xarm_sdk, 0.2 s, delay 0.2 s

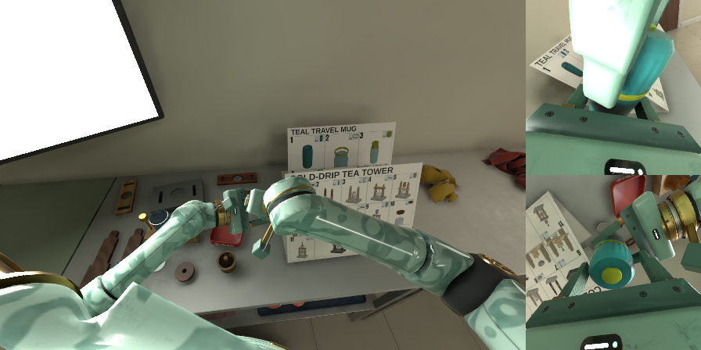R 387 127 255, 47 36 -80, -28 93 26, 88. L 429 138 201, 67 -70 -25, -68 -44 -59, 67. Base. Head 22 46. Camera 113 30 667, 65 26 -72, 37 -93 0
right.set_servo_cartesian([387.4, 127.5, 255.2, 162.4, 32.4, -172.8])
right.set_gripper_position(678)
left.set_servo_cartesian([428.9, 138.0, 200.5, -113.0, -50.4, -118.2])
left.set_gripper_position(517)
base.move(0.0, 0.0, 0.0)
head.move(21.7, 45.8)

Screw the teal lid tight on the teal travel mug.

right.set_servo_cartesian([375.6, 116.8, 278.0, 165.7, 33.4, -166.3])
left.set_servo_cartesian([428.9, 138.5, 200.8, -113.1, -50.3, -118.3])
left.set_gripper_position(433)
